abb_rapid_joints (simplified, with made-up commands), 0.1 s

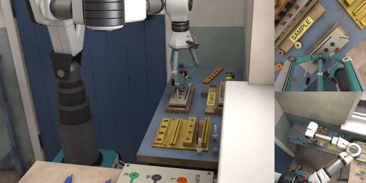R joints 103 43 -102 127 90 -81 -112, 492 -106 53, 0 0 -100, -96 -26 0, 8, tips 0 -10 200, 9 6 200, -9 5 201. Torso joints 280. Base. Camera 668 -1287 569, -25 88 -41, 97 25 -7
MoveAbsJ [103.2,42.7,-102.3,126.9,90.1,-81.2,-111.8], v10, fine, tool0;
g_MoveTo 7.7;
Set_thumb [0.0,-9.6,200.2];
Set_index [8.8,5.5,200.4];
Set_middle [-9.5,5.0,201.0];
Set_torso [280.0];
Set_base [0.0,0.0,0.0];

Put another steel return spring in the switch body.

MoveAbsJ [103.1,42.8,-102.3,127.0,89.9,-81.1,-111.7], v10, fine, tool0;
g_MoveTo 0.0;
Set_thumb [0.0,1.2,196.4];
Set_index [-4.6,-2.4,195.3];
Set_middle [3.6,-4.4,195.1];
Set_base [0.1,0.0,0.0];
